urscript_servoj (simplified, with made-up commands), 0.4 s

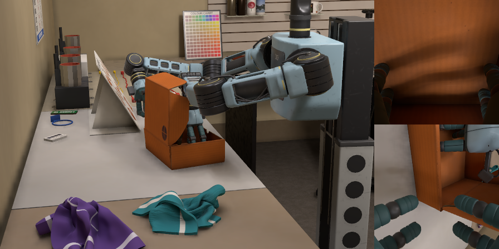R joints 57 39 -38 63 102 -109 -87, 507 -226 110, -28 68 -68, -19 65 73, 37, tips 19 -27 111, 19 26 111, -19 27 111, -19 -26 111. L joints 75 -9 -91 78 -105 88 16, 372 -137 14, 1 0 -100, 34 -94 0, 112, tips 19 67 131, 19 -67 131, -19 -67 130, -19 66 131. Torso joints 649. Base. Camera 458 1659 575, -4 -96 -26, -100 4 -2
right: servoj([0.9912, 0.6776, -0.6581, 1.0960, 1.7761, -1.8978, -1.5130])
right: rq_move(171)
right: set_thumb([0.019, -0.027, 0.111])
right: set_index([0.019, 0.026, 0.111])
right: set_middle([-0.019, 0.027, 0.111])
right: set_ring([-0.019, -0.026, 0.111])
left: servoj([1.3151, -0.1551, -1.5829, 1.3532, -1.8273, 1.5401, 0.2867])
left: rq_move(0)
left: set_thumb([0.019, 0.067, 0.131])
left: set_index([0.019, -0.067, 0.131])
left: set_middle([-0.019, -0.067, 0.130])
left: set_ring([-0.019, 0.066, 0.131])
set_torso([0.649])
set_base([0.000, 0.000, 0.0000])

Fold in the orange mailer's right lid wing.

right: servoj([0.9164, 0.7947, -0.7076, 1.3415, 1.8943, -1.7924, -1.4009])
right: rq_move(170)
right: set_index([0.019, 0.027, 0.110])
right: set_middle([-0.019, 0.026, 0.111])
right: set_ring([-0.019, -0.027, 0.110])
left: servoj([1.3026, -0.1586, -1.5939, 1.3342, -1.8299, 1.5290, 0.2729])
left: set_thumb([0.018, 0.066, 0.131])
left: set_index([0.019, -0.065, 0.131])
left: set_middle([-0.019, -0.066, 0.131])
set_torso([0.647])
